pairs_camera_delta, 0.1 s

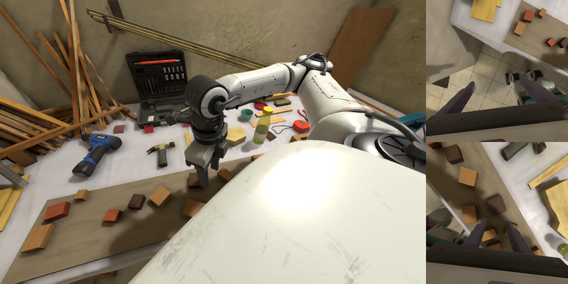R -10 101 436, 1 70 72, 44 -64 62, 58. L -415 268 66, 0 70 71, 68 -52 51, 128. Base. Camera 461, 0 -70 -71

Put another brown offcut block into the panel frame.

R: position x=-29 y=+31 z=-30 rotation rx=-0.5 ry=-3.9 rz=-3.9 | L: rotation rx=+0.1 ry=+0.1 rz=-0.1 | base forward=+0 left=+0 turn_left=+0.0
